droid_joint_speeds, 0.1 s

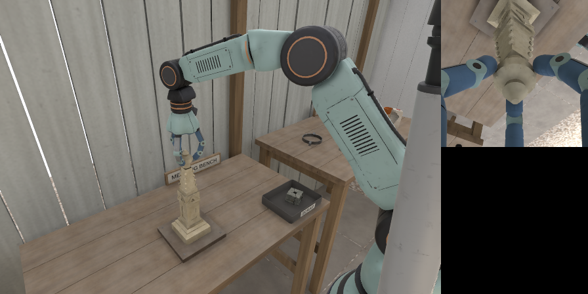R joints -18 27 75 -3 73 -168, 526 171 322, -1 -1 -100, -99 -12 1, 39, tips 0 -27 147, 24 14 147, -24 14 147. Torso joints 287. Base. Camera -88 518 720, 70 -55 -46, -62 -79 0

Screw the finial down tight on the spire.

[0.00, 0.00, 0.00, 0.00, 0.00, 0.00, 0.76, 0.000, -0.021, -0.003, 0.000, 0.000, 0.000, -0.029, 0.021, -0.002, 0.000, 0.000, 0.000, 0.00]
